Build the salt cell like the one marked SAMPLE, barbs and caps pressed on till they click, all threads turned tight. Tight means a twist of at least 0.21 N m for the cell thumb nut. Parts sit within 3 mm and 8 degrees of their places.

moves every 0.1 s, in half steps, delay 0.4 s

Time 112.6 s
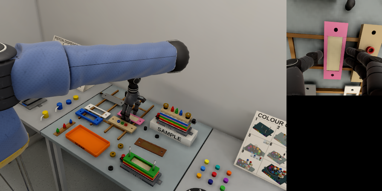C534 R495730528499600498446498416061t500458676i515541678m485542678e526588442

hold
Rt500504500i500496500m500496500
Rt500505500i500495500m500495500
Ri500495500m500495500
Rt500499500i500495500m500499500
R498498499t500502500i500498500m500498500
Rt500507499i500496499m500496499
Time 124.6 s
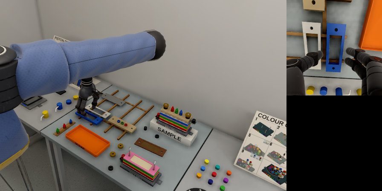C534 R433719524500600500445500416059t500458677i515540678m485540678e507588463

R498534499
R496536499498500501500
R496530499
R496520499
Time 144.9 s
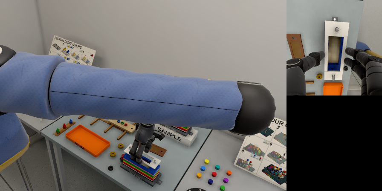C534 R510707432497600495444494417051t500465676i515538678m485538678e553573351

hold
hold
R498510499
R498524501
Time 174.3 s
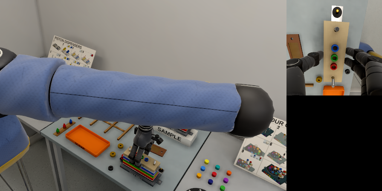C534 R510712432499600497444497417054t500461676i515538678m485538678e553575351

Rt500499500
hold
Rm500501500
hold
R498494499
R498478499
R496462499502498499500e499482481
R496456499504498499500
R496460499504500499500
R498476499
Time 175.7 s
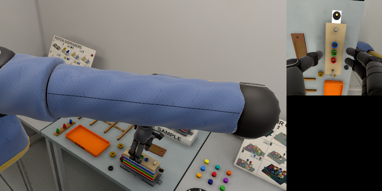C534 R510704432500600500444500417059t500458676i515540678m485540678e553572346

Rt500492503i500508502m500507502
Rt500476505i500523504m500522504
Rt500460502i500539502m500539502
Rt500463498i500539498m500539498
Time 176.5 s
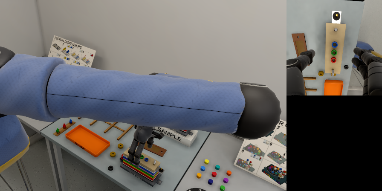C534 R510704432500600500444500417120t500427681i515570682m485570682e553571346

R496496499t500504500i500496500m500496500
R494486500t500512500i500488500m500489500
R492476500t500512500m500489500
R485474500t500510499i500490499m500490499
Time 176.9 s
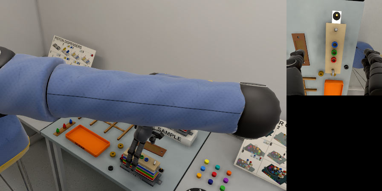C534 R510704432500600500444500417152t500408677i515591678m485590678e553571346

R482476499t500507499i500490499m500490499
R477478502500498500500t500506500i500489500m500489500
R477480502t500506500i500489500m500488500
R475482502500498500500t500507500i500488500m500488500
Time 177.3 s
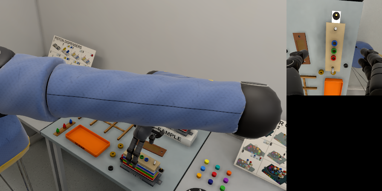C534 R509701432500600500444500417136t500420677i515579679m485578679e553570345

R473484501500498500500t500507500i500489500m500488500
R473486501498496499500t500508500i500488500m500488500e501494511
R473488501t500508500i500488500m500488500e502492515
R470490502500498500500t500509500i500488498m500488496e500494515
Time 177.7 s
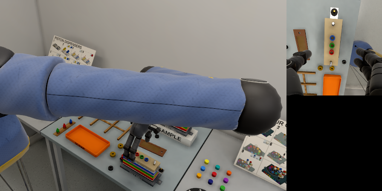C534 R505697432500600500445500417114t500428677i515566678m485565678e553569346

R470492502500498500500t500509500i500488492m500488490
R471498500500496500500t500509500i500488487m500487484
R471494500t500509500i500488485m500489486
R469498500500496500500t500511494i500489490m500490492
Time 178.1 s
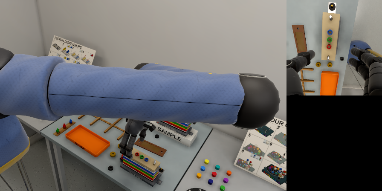C534 R499694433500600500447500415090t500438677i515551678m485550678e553568350

R468500502t500512489i500490494m500491497
R470502502500496500500t500512485i500493498m500496499
R470506502t500512487m500496499
R471508500500496500500t500510492m500498500
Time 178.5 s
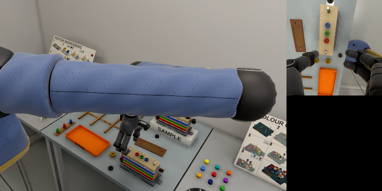C534 R494694433500600500448500414062t500449677i515534663m485533662e553567355

R473510501t500507497
R475510502500496500500t500505499
R475512502t500496503i500497499m500498499
R477516500500498500500t500502500i500499500m500499500
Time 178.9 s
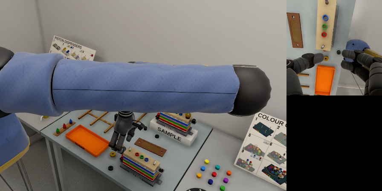C534 R488695434500600500451500413038t500466660i515526660m485527660e553568360

R479518501500496500500
R479518501i500501501e500510515
R482518499500496500500m500501500
R482520499t500501500
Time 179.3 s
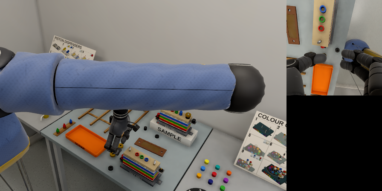C534 R483698434500600500453500412034t500469660i515525660m485525660e553570366

R484520500500496500500
R485520500
R487522501500498500500
R487524501500496500500
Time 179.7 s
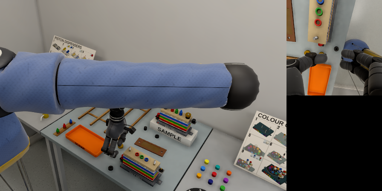C534 R480703434500600500455500411031t500472658i515525660m485525660e553572371

R487522501
R488522499502498501500
R490522499502498501500
R492524500500496500500e499512504
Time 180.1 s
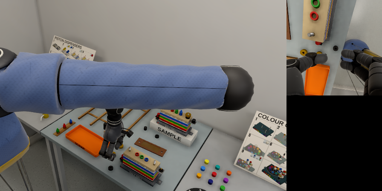C534 R477708434500600499457499410030t500473659i515525660m485526660e553576375

R492524500
R492524500500498500500
R492524500
R494524498501498498500
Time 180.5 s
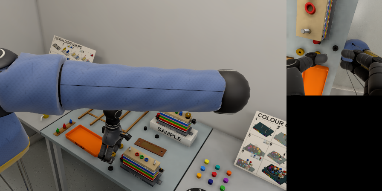C534 R475714435500600500459500409030t500473659i515525660m485526660e552580376

R496524499
R496524501502498501500
R496522501
R496522499
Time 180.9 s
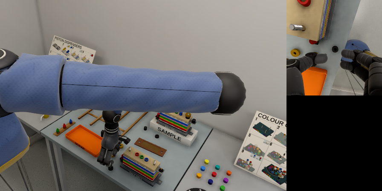C534 R474720435500600500461500408030t500473659i515525660m485526660e552583379

R496522499
hold
R496502499
hold
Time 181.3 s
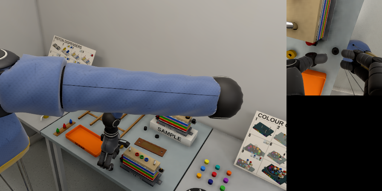C534 R474725435500600500462500408030t500473659i515525660m485526660e551587380

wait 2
R498510499
R496522499e498510501
R496530499
R498530499
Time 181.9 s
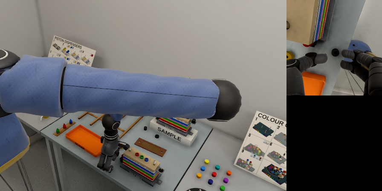C534 R474728435500600500462500408030t500473659i515525660m485526660e551590380

R498526499
R496518499
hold
R498500499
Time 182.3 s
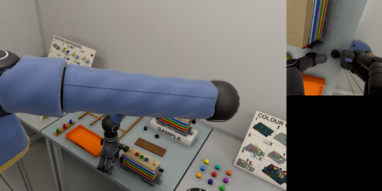C534 R474732435500600500462500408030t500473659i515525660m485526660e551592381

Rt500505500i500495500m500495500
hold
hold
Rt500503501i500496501m500496501
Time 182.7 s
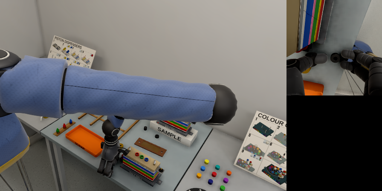C534 R474736434500600500462500408030t500473658i515525660m485526660e550595382

Ri500496501m500496501
Rt500503500i500496500m500496500
Rt500503500i500495500m500495500
Rt500504500i500495500m500495500
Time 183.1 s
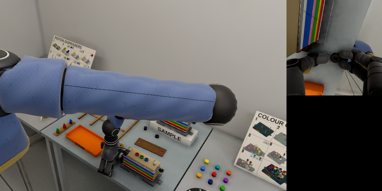C534 R474736434500600500462500408021t500477658i515521659m485521659e550595381

Rt500499500i500501500m500501500
Rt500500499i500500499m500500499
R498498499
R496488499
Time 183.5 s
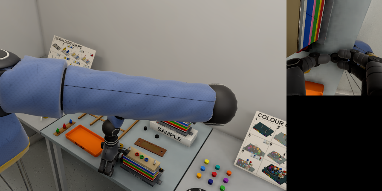C534 R474736434500600500462500408015t500480659i515517660m485517660e550595381

R496476499t500501500i500499500
R498464499
R498462499
R496468499
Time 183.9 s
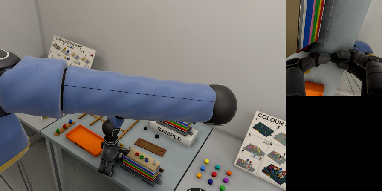C534 R474736434500600500462500408015t500479658i515516659m485517660e550595381

R498478501
hold
hold
R496498499
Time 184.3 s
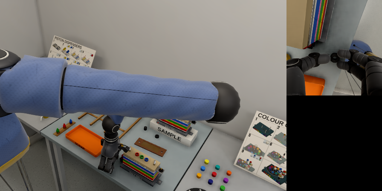C534 R474730434500600500462500408015t500479658i515516660m485517660e551591380

hold
R496488499
R499470498e505474491
R507446498e505460481
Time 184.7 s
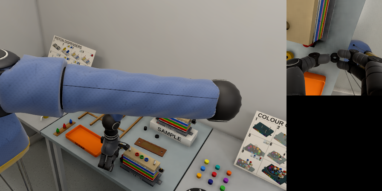C534 R474728435500600500462500408014t500479658i515516660m485517660e551590380

R518424496
R531416492
R547416488
R564424484498504499500
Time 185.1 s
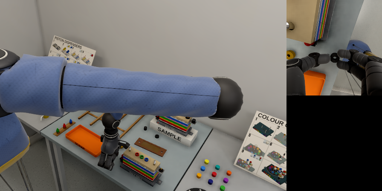C534 R474724434500600501462500408014t500479658i515516660m485517660e551588380

R577434481498508499500e503456397
R586446480498512499500
R593460479498516499500
R595476478498516499500
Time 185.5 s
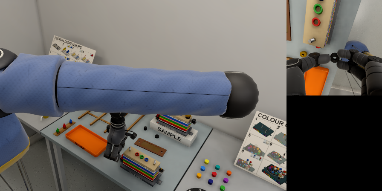C534 R483707432500600501461501408014t500479658i515516660m485517660e553577368

R599484477501516498500
R593498479501514498500e487500426
R582514480501512498500e489502447
R559526487
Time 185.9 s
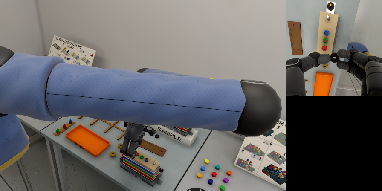C534 R502697428499600500453500412014t500479658i515516660m485517660e553570346

R529530493
R507528498
R498516499
R496506499
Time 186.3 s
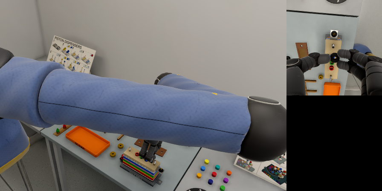C534 R521698423499600500445500417014t500479658i515516660m485517660e550570330

hold
hold
hold
hold
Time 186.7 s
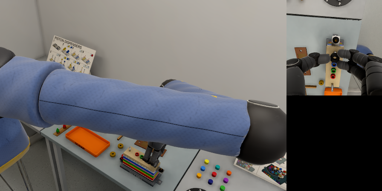C534 R524704423500600500445500417014t500479658i515516660m485517660e550572330

R498500499
R496502501
R496504501
R496502499
R498502499
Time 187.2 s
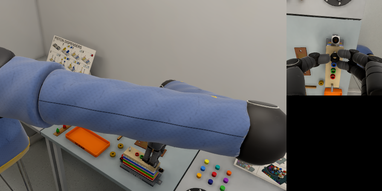C534 R524704423500600500445500417014t500479658i515516660m485517660e550572330

R496504499
R496504499
R496504499
hold
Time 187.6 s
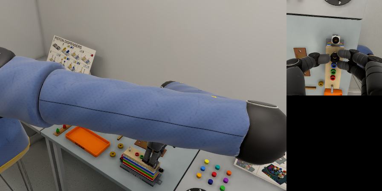C534 R524705423500600500445500417014t500479658i515516660m485517660e550572330

hold
hold
R498504499
R498510501
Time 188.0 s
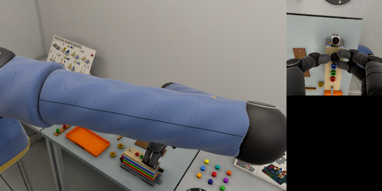C534 R524707423500600500445500417014t500479658i515516660m485517660e550573331

R496514501
R496514499
R498514499
R498512499
hold
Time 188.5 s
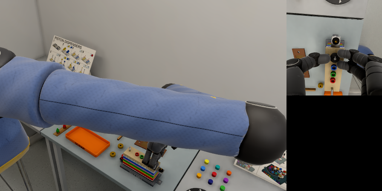C534 R524708423500600500445500417014t500479658i515516660m485517660e551573331

Rm500500501
Rm500500501
Rt500499500i500501500m500501500
Rt500497500i500503500m500502499
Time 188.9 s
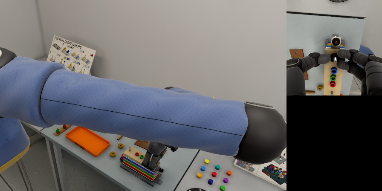C534 R524712423500600500445500417014t500480658i515516660m485517660e551574332

Rt500496500i500504500m500504499
Rt500496500i500506500m500505500
hold
Rt500499500
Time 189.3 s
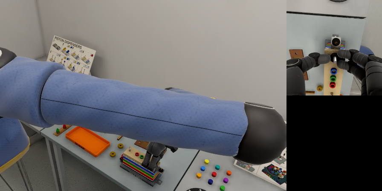C534 R524712423500600500445500417015t500479658i515516660m485518660e551575332

hold
Rm500501500
hold
hold
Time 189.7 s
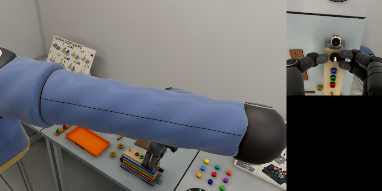C534 R524712423500600500445500417024t500475658i515522660m485522660e551575332

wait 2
R498480499
R497460503500504500500t500498500i500503500m500502500
R498446522500512500500e499478510
R502444548498524499500i500502500
R508462579498540499500
R511486600500554500500
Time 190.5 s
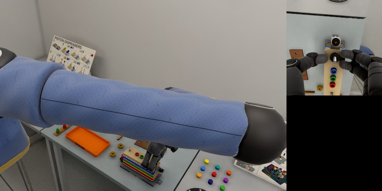C534 R524711423500600500445500417026t500475658i515523660m485523660e551574332

R512502609500562500500
R512512609500568500500e505502611
R511520606500568500500
R511526606500570500500
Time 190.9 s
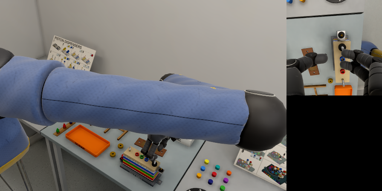C534 R525701432500600500431500428030t500473658i515526660m485525660e552570340

R509536604501570498500
R510540602502568499500
R511546598502562499500e486536591
R511552592502556499500
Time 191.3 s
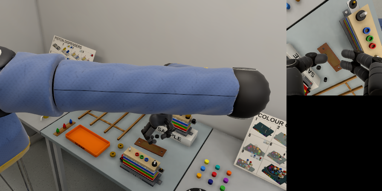C534 R528704456500600499405499469030t500473658i515526660m485525660e553570363

R508556577501540498500
R505556559502526499500
R503548536
R500536515
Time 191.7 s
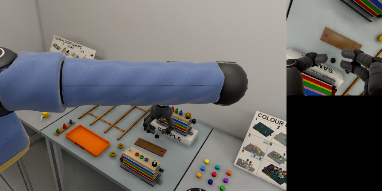C534 R531713478499600499402499518030t500473658i515526660m485525660e551577385

R499518504
hold
R499496498501500498500
hold
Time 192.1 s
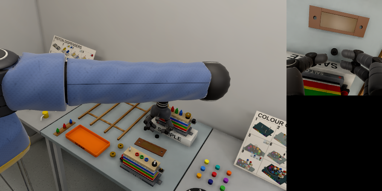C534 R533725491499600499408499539030t500473658i515526660m485525660e548586398

R498498499
R499510498
R501520496
R501528496e494516507
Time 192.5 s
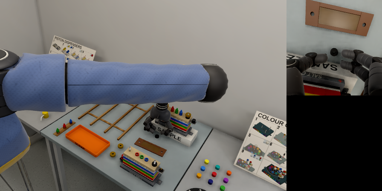C534 R533728492500600500408500538030t500473658i515526660m485525660e547588399

R499528498e493516511
R496526499e494518507
R496518499e496516507
R498506499
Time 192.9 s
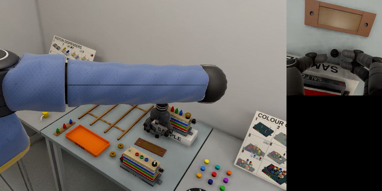C534 R534731491500600500408500538030t500473658i515526660m485525660e547589400

hold
hold
Rt500505500i500496500m500496500
Rt500506500
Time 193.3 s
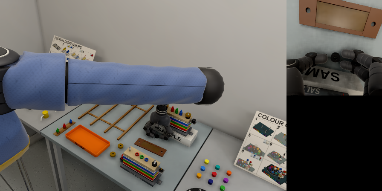C534 R534736491500600500408500538030t500473658i515526660m485525660e546592401

Ri500496500m500496500
Ri500496501m500496501
Rt500502501i500496501m500496501
Ri500496501m500496501
Rt500503500i500495500m500495500
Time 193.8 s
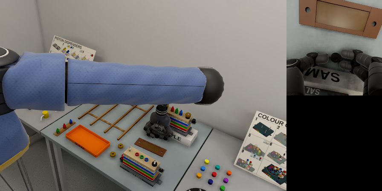C534 R534737491500600500408500538024t500477658i515523659m485523659e546592401

Rt500504500i500495500m500495500
Rt500499500i500498500m500499500
Rt500500499i500500499
Ri500500499
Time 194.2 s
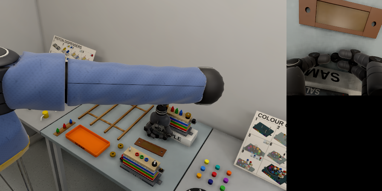C534 R534736491500600500408500538016t500480659i515519660m485518660e546592401

R498492499
R496480499
R496468499
R498462499
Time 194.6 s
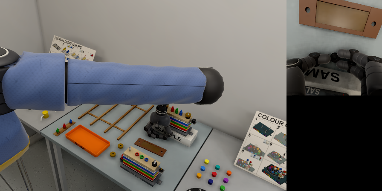C534 R534736491500600500408500538014t500480658i515516660m485516660e546592401

R498464499
R496472499
R496482499
R498492499
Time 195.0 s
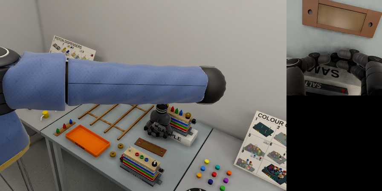C534 R534732491500600500408500538014t500480658i515517660m485517660e547590400

Rt500501500m500498499
hold
R497494497
R492480492
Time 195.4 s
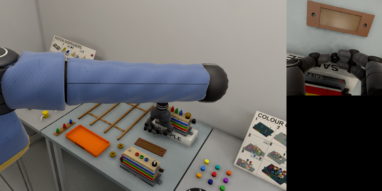C534 R534728491500600500408500538014t500480658i515517660m485517660e547587399

R486464484500498500500
R473452468500484500500e510474470
R459446452500466500500e513466460
R447442434500446500500e514456454
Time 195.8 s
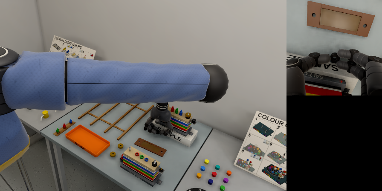C534 R534728491500600500408500538014t500480658i515517660m485516660e547587399

R440444424498430499500
R436446421498424501500
R436448421498422501500
R436456421498420501500
